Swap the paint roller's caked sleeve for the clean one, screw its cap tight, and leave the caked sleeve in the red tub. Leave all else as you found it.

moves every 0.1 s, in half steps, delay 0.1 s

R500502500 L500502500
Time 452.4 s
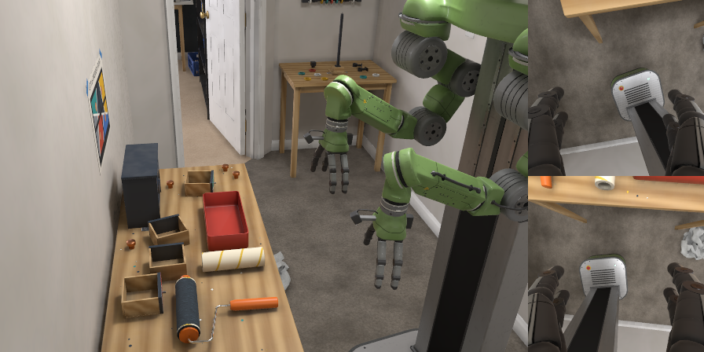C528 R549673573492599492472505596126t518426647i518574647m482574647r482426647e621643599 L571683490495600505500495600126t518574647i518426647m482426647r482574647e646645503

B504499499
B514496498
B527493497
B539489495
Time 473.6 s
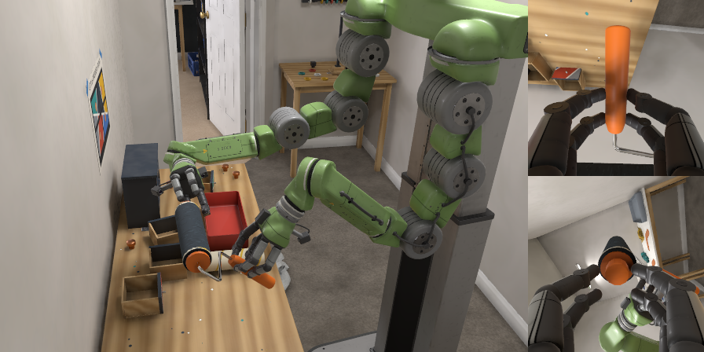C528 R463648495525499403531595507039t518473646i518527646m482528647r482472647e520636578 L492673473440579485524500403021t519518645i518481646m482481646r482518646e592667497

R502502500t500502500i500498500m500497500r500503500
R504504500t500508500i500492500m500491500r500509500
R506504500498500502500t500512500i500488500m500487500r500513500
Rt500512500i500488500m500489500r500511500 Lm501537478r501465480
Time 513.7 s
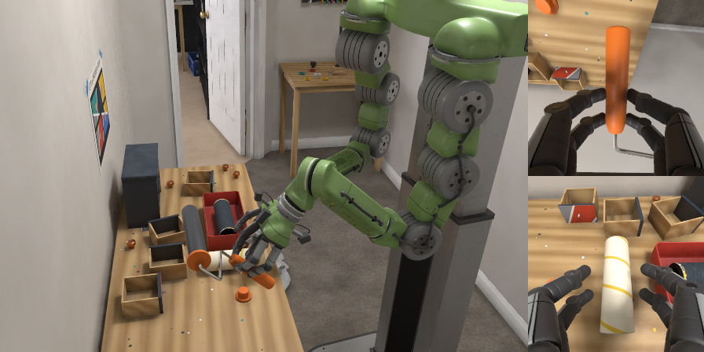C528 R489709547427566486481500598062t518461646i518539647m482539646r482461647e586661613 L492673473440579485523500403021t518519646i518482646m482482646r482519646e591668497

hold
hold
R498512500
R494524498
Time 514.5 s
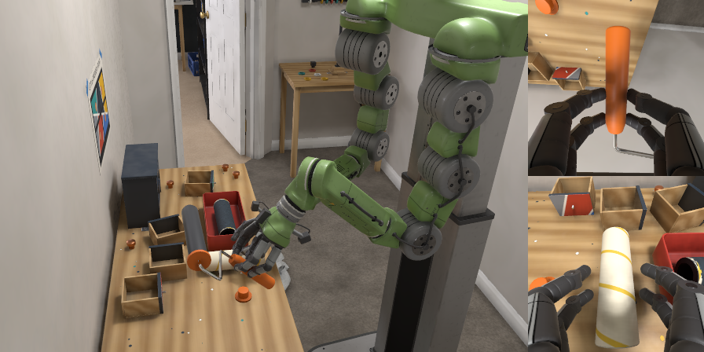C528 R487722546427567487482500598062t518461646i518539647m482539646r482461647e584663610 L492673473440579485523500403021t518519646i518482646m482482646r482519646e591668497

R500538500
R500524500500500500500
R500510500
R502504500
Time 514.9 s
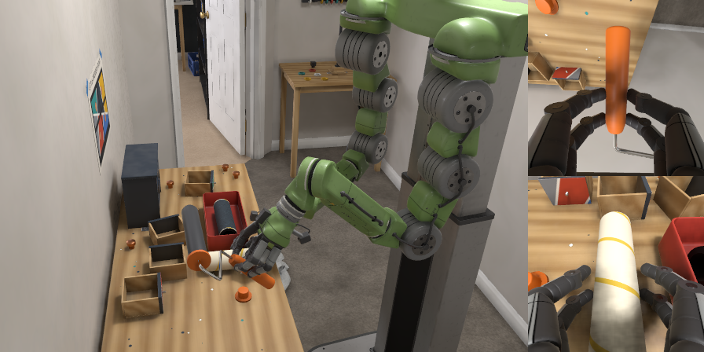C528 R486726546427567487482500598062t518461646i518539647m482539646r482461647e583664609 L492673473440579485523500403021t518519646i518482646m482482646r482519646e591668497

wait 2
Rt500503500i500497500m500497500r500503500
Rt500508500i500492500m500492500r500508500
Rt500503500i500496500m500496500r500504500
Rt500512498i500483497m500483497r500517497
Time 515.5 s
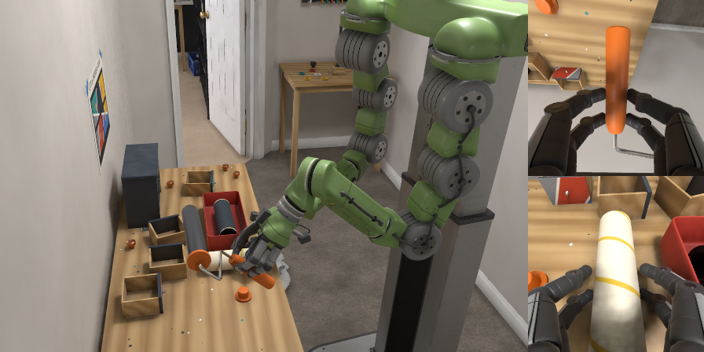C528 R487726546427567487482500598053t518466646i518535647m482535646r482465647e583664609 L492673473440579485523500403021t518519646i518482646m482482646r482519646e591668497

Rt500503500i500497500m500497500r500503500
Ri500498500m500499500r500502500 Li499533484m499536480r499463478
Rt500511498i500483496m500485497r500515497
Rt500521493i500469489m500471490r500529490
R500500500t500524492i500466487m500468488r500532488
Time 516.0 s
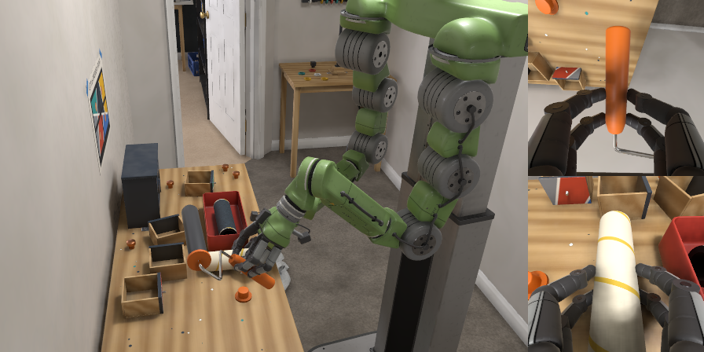C528 R487726546427567487482500598045t518470646i518530646m482529646r482471646e583664609 L492673473440579485523500403021t518518646i518482646m482482646r482518646e591668497

R500492500t500521494i500470490m500473491r500528490
R502480500t500518495i500473492m500476492r500524492
R502460500t500516496i500476493m500478493r500522493
R500442500t500515496i500477494m500479494r500520494
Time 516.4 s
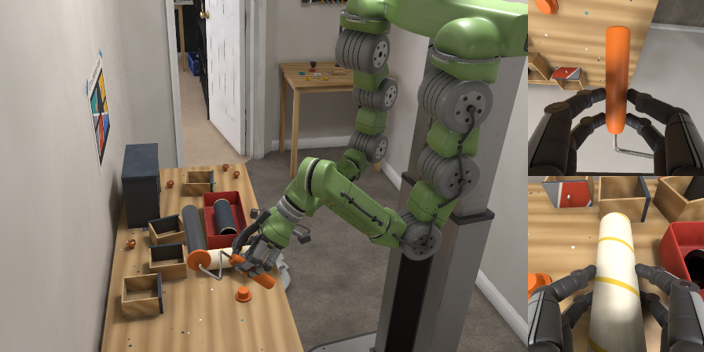C528 R487721546427567486482500598045t518470646i518530646m482529646r482471646e584663610 L492673473440579485523500403021t518518646i518482646m482482646r482518646e591668497

R494430498502494498500t500514496i500478494m500480494r500519494
R488422496504486496500i500479495m500481495r500519495
R478420493506474492500i500479494m500482495r500518495
R468424491508462488500t500513497
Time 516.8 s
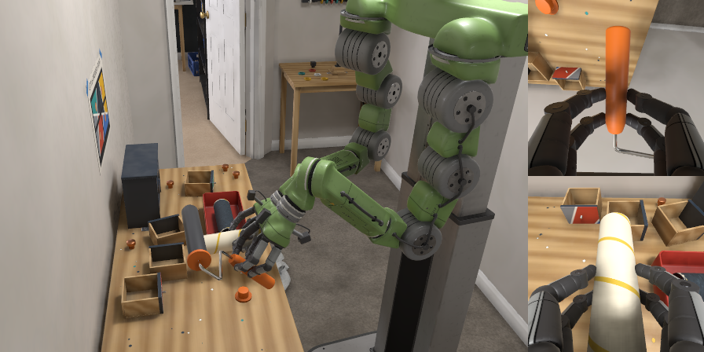C528 R483702545433571479468498595045t518470646i518531646m482529646r482471646e585661608 L492673473440579485523500403021t518518646i518482646m482482646r482518646e591668497

R460426487510450486500
R453426483508442488500
R451426482506440490500e416500441
R451426482504440490500e394496449
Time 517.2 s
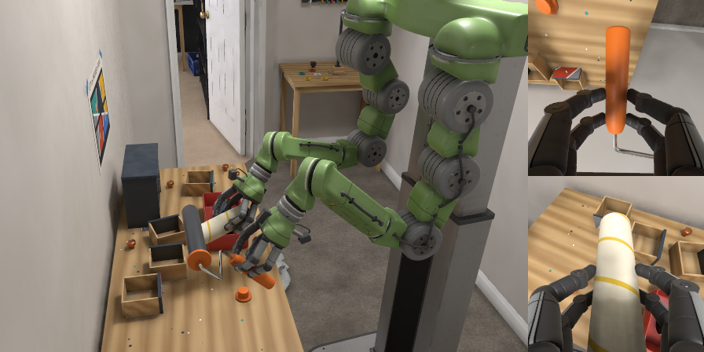C528 R474686541453578458431498573045t519470646i518531646m482529646r482471646e574661595 L492673473440579485523500403021t518518646i518482646m482482646r482518646e591668497

R451426482500438492500
R453428481498438494500
R453428481496440496500
R453428481492440498500i500480495
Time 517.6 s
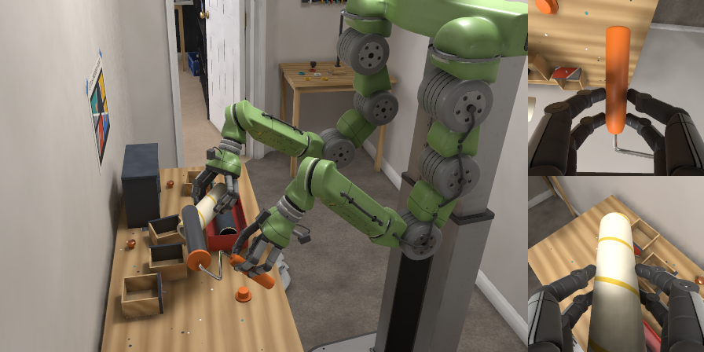C528 R465672537476579443408501539045t519470646i518531646m482529646r482471646e548655588 L492673473440579485523500403021t518518646i518482646m482482646r482518646e591668497

R453428483488440500500
R453428481486442500500
R459434479484448503500
R465442475484454503500
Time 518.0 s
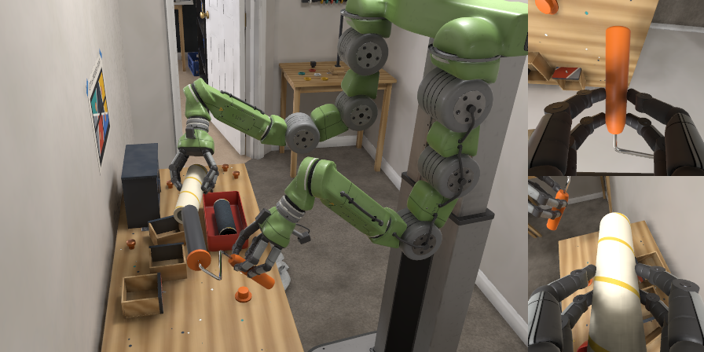C528 R454655532507571430400502492045t519470646i518531646m482529646r482471646e524641586 L492673473440579485523500403021t518518646i518482646m482482646r482518646e591668497

R477454471486464502500
R489470470490476502500
R499486474
R503496482498498500500m501483496r501517496
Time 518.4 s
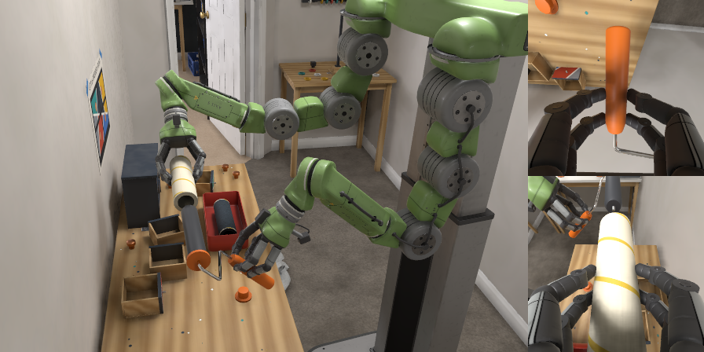C528 R452649526517567428403500477045t519470646i518531646m482529646r482471646e513632584 L492673473440579485523500403021t518518646i518482646m482482646r482518646e591668497

R506500492
R504500498
hold
hold
hold
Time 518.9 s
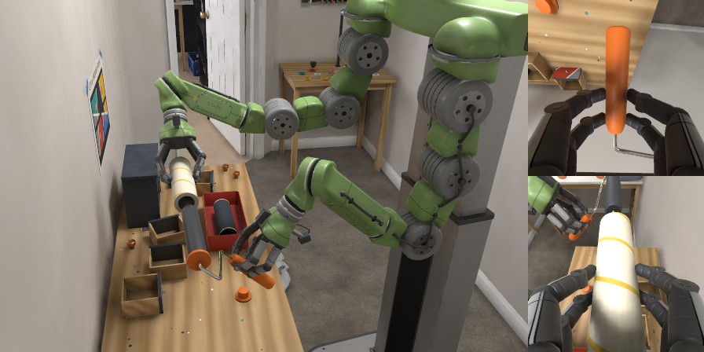C528 R452649525517567427403500477045t519470646i518531646m482529646r482471646e513632583 L492673473440579485523500403021t518518646i518482646m482482646r482518646e591668497

hold
hold
R504500502
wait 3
R504500496
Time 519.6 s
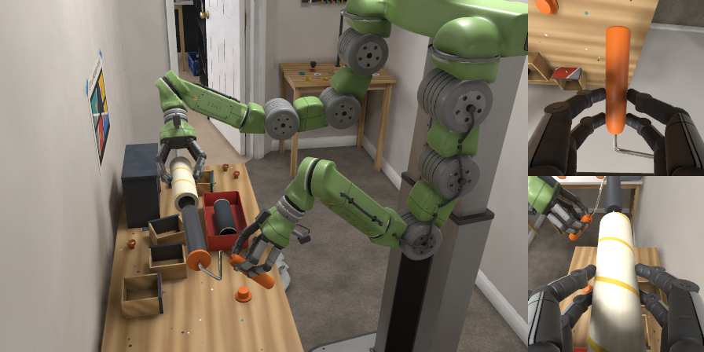C528 R452649525517567427403500477045t519470646i518531646m482529646r482471646e514632583 L492673473440579485523500403021t518518646i518482646m482482646r482518646e591668497

R506500492498498500500
R507500484496498500500
R509502476496498500500
R511502470
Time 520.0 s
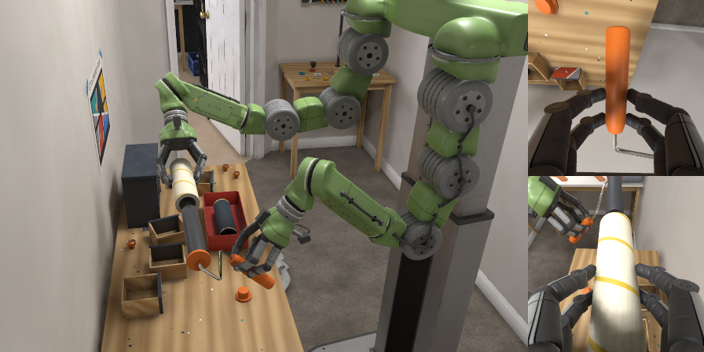C528 R453649522518565426403499476045t519470646i518531646m482529646r482471646e514633582 L492673473440579485523500403021t518518646i518482646m482482646r482518646e591668497

R513502466498500498500e502512486 Le500498500
R511502468498500500500
R509500472
R507498480
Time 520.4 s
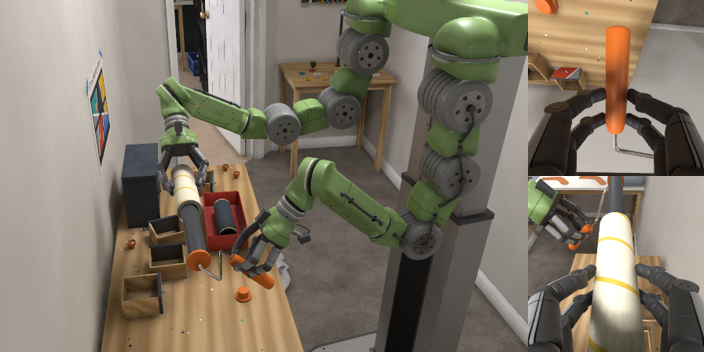C528 R455649514518564426403499475045t519470646i518531646m482529646r482471646e514635579 L492673473440579485523500403021t518518646i518482646m482482646r482518646e591668497

R506500488t500512497i501481495m501483495r501517495
hold
R504500500
Rt499513497i501480495m501483495r501517495
Ri501480495m501483495r501518495
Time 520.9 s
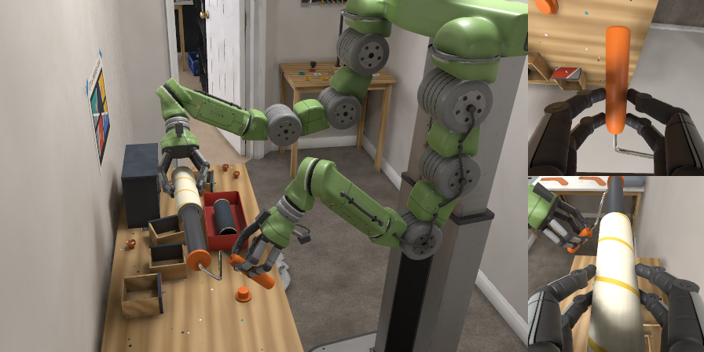C528 R456649513518564426403499476045t518469646i518531646m482529646r482471646e514635578 L492673473440579485523500403021t518519646i518482646m482482646r482518646e591668497

R502502500i501480495m501483495r501518495
R504502490i501480494m501483495r501517495
R509500478i501480494m501483495r501517495
R513500458i501480495m501483495r501517495
R518500439i501480495m501483495r501517495
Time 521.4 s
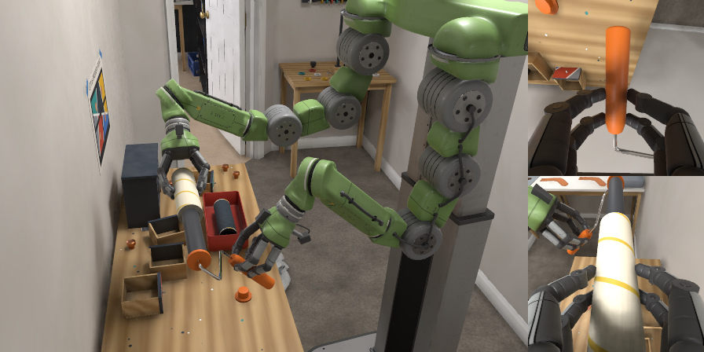C528 R457649507518564426403500476045t518469646i518530646m482529646r482471646e515635576 L492673473440579485523500403021t518518646i518482646m482482646r482518646e591668497

R522498427498500500500i501480495m501483495r501518495 Lt501476489i499533484m499536480r499463478
R523500419i501480495m501483495r501518495
R523500417i501480495m501483496r501518496
R523500419i501480495m501483496r501517496
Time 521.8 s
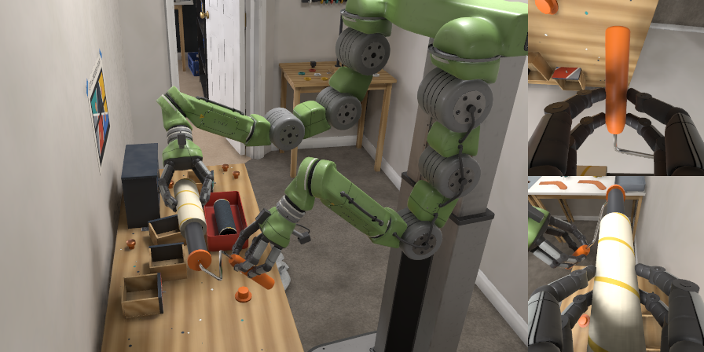C528 R461649492519564425403500476045t518469646i518530646m482529646r482471646e516634568 L492673473440579485523500403021t519518646i518481646m482482646r482518646e592668497

R522500425i501480495m501483495r501517495
R520500433i501480495m501483495r501517495
R516500447t500513497i501481495m501483495r501517495
R513500462i501481495m501483496r501517496
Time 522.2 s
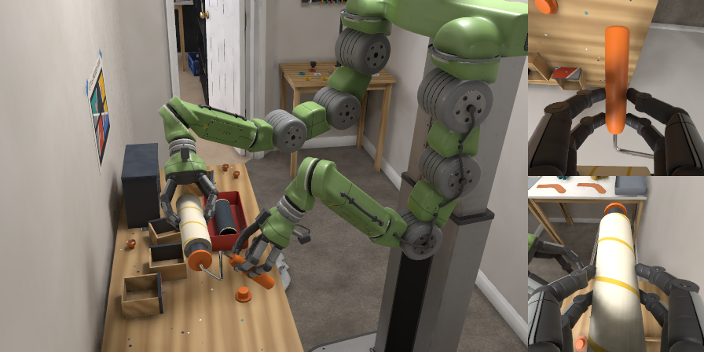C528 R465648477519564425403500475045t518469646i518531646m482529646r482471646e516632561 L492673473440579485523500403021t519518646i518481646m482482646r482518646e592668497

R509500478i501481495m501483496r501516496
R506500490i501481495m501483496r501516496
R504500496t500512497i501481495m501483496r501516496
Ri501481495m501483496r501516496
